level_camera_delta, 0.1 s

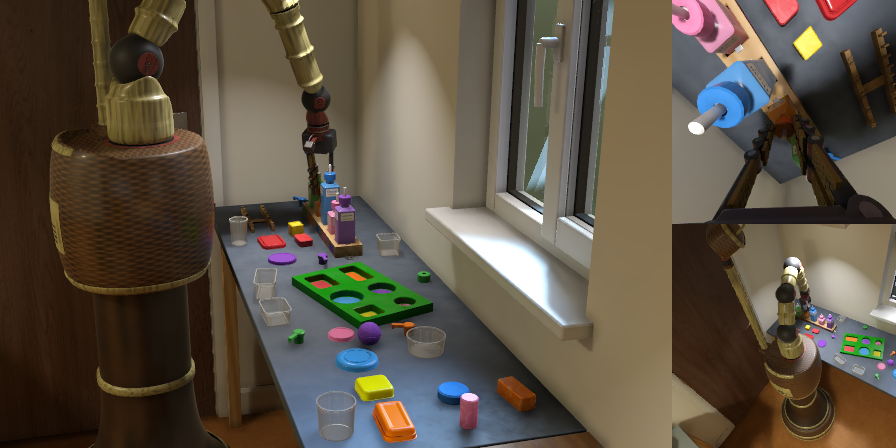R -41 736 2556, 6 98 19, -96 0 29, 31. Camera 1633, 0 32 95, 100 0 0

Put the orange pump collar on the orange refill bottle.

R500500500500500500515
